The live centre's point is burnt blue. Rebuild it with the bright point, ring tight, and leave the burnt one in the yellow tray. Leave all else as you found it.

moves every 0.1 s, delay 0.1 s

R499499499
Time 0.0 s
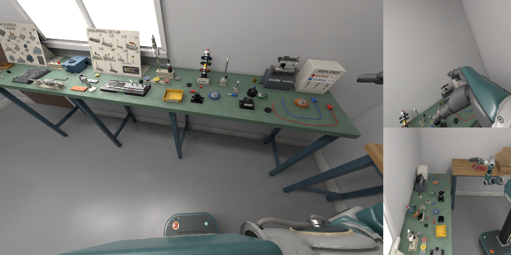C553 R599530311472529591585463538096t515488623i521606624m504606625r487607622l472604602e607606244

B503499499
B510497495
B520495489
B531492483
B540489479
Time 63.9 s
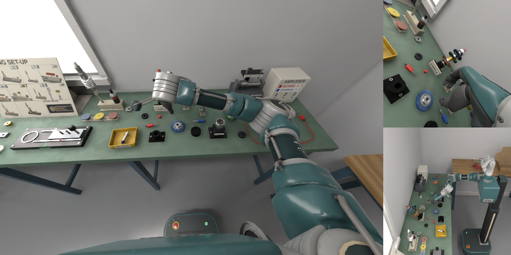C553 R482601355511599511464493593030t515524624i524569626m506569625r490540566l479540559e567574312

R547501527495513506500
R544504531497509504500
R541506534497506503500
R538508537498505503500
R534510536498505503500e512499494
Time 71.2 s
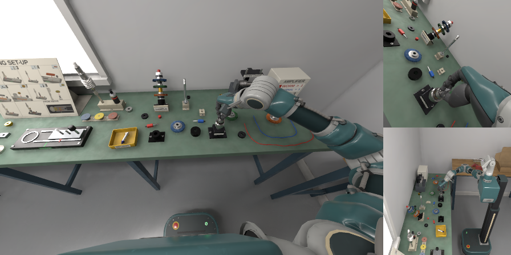C553 R534605345502600506454495589002t516538623i524551625m506560625r490543556l478542551e612572276

R499508498
R499505499
R499501499501500500500
hold
hold
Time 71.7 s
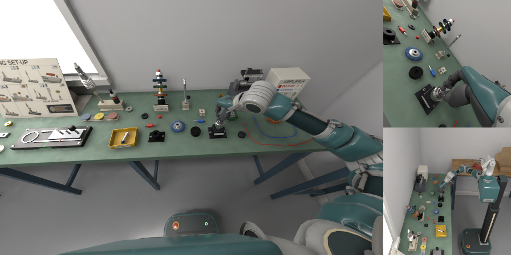C553 R534607345502600507454494588002t516538623i524551625m506560625r490543556l478542551e613573275

Rt500512496i499497499m500489495
Rt500504499i500499500m500496499
Rt500499500i500501500m500501500
R499500499t500499500i500502500m500501500
Rt500498500i500502500m500501499
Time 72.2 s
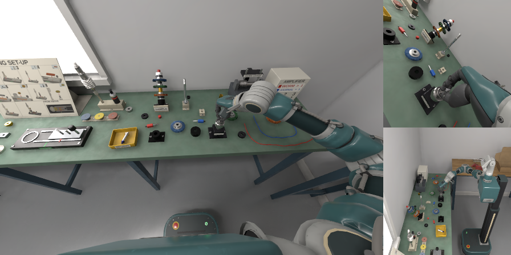C553 R534607345502600507454494588006t515536624i524552625m506562626r490543556l478542551e613573275

R499500499t500498500i500503500m500502499
Rt500494500i501509500m500505499r500499501l500499501
Rt500493500i499513499m500508499r500500503
Ri500514500m500505500r500499504l500499504
Ri500507500m500501500r500497505l501499503
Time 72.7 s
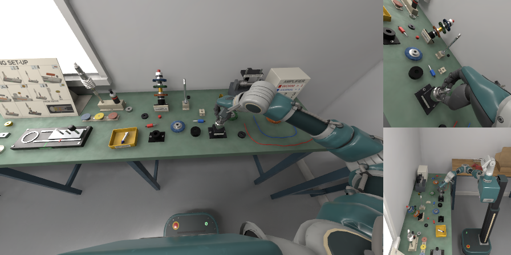C553 R534607345502600507454494588023t515529624i524565624m506569625r490542559l478541552e613573275

R499497499t500496501i500504501m500500501r500498506l501499506
R499484499t500491501i500507501m500506501
R496472499500499499500t500486500i500512500m500512500r500501503l500499504
R484470499499495500500t500483500i500516500m500516500r500500502l500500502
R470479498498491500500t500486500i500513500m500513500
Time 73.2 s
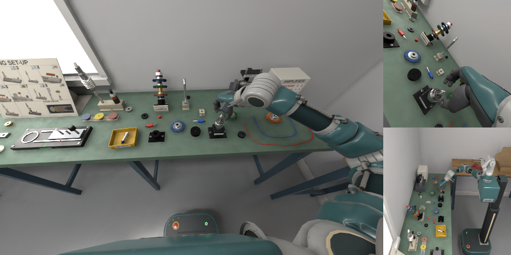C553 R532599345502600507451495587049t515515625i524579625m506580625r490541565l478539559e611571279

R457492498498486500500
R449503497497483500500
R448512497497481500500e472508529
R453520497497482500500
R467534498498486500500
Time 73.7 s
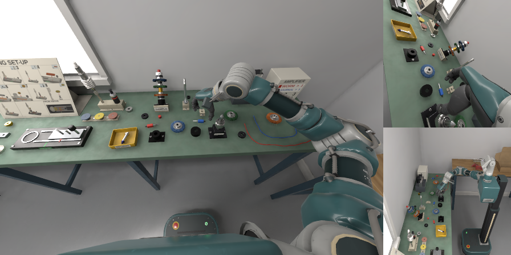C553 R509601344501600502429499570066t515506625i524587626m506587626r490540566l478539559e598575294

R481546497498491501500
R493549498499495501500
R498544498500496501500
R499533499500497500500
R499522499500498500500
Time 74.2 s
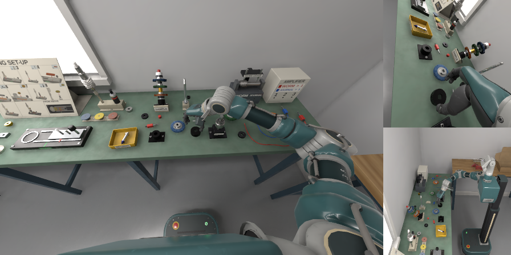C553 R504623344500600500421500562066t515506625i524587626m506587626r490540566l478539559e595585292

R499510499
hold
hold
hold
hold
R503503503500507500500t500501500m500499500
